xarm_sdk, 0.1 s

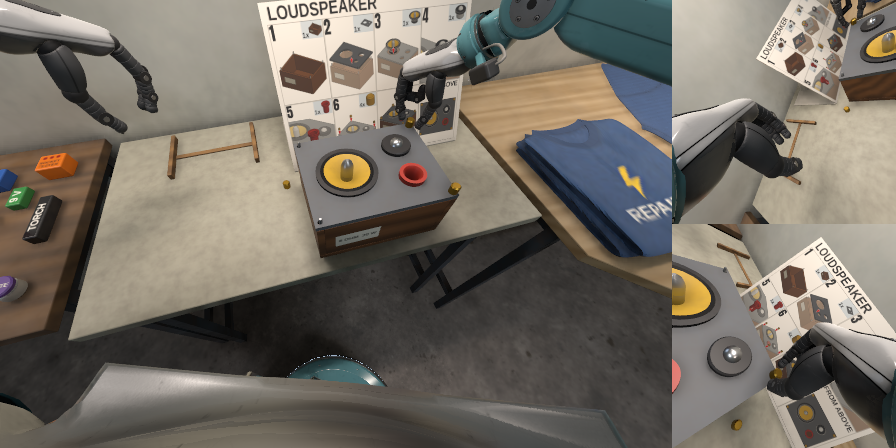R 622 -105 133, 0 0 -100, 64 76 0, 13, tips 15 26 125, 15 65 126, 7 44 66. L 485 319 214, 0 0 -100, -94 34 0, 35, tips 15 -22 125, 21 -72 125, 4 -72 125. Base. Camera 198 5 425, 51 4 -86, 8 -100 0
right.set_servo_cartesian([622.1, -105.3, 133.1, -179.8, 0.0, 139.9])
right.set_gripper_position(117)
right.move_thumb(14.9, 26.4, 124.8)
right.move_index(15.0, 64.9, 126.1)
right.move_middle(6.8, 44.2, 65.9)
left.set_servo_cartesian([484.8, 319.0, 213.8, 179.9, -0.3, -110.1])
left.set_gripper_position(310)
left.move_thumb(15.3, -21.9, 124.7)
left.move_index(20.9, -71.8, 125.4)
left.move_middle(4.1, -72.0, 125.1)
base.move(0.0, 0.0, 0.0)

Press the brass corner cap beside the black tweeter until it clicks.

right.set_servo_cartesian([622.1, -105.3, 133.2, -179.8, 0.0, 139.9])
right.set_gripper_position(102)
right.move_thumb(15.0, 28.2, 123.8)
right.move_index(14.6, 65.6, 125.1)
right.move_middle(6.8, 43.3, 71.4)
left.set_gripper_position(314)
left.move_thumb(15.3, -21.4, 124.6)
left.move_index(20.8, -71.9, 125.3)
left.move_middle(4.0, -72.5, 125.4)
